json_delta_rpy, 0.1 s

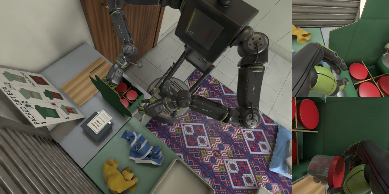R 566 -207 146, 48 -48 -73, 70 71 0, 41, tips 15 9 124, 16 84 125, 6 45 63, -10 43 56, -22 42 51. L 510 9 158, 6 -70 -71, -100 -8 0, 13, tips 15 -33 125, 24 -61 126, 6 -61 126, -10 -41 66, -22 -39 60. Base. Camera 732 170 872, -34 -22 -91, -71 69 10

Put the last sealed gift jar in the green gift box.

{"right": {"position": {"x": -0.2, "y": 12.7, "z": -0.3}, "rotation": {"roll": -0.1, "pitch": 0.0, "yaw": 1.1}, "grip": 0.27}, "left": {"position": {"x": -0.4, "y": 0.1, "z": 0.2}}}
